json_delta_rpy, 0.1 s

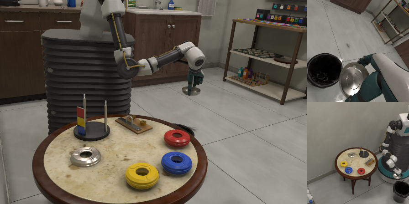R 495 -227 576, 1 1 -100, 46 89 2, 91, tips 14 -6 124, 24 100 126, 6 100 126, -10 43 56, -22 42 51. Base. Camera 17 -1468 1030, 20 90 -38, 98 -19 6

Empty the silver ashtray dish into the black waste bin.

{"arm": {"position": {"x": -5.9, "y": 17.7, "z": -16.1}, "rotation": {"roll": 1.3, "pitch": 1.2, "yaw": -3.7}, "grip": 0.79}}
